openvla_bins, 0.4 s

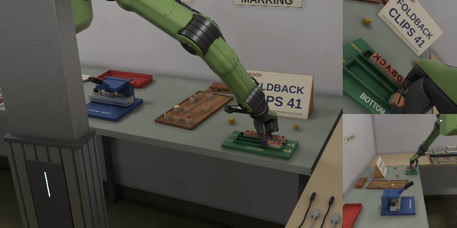R 319 90 1651, 23 92 32, 46 -39 80, 14, tips 15 27 124, 15 67 126, 7 45 64, -11 43 57. Base. Camera 813, -6 -91 -41

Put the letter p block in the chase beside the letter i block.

129 111 125 132 126 145 38 128 128 128 128 128 128 127 128 131 128 127 133 128 128 128
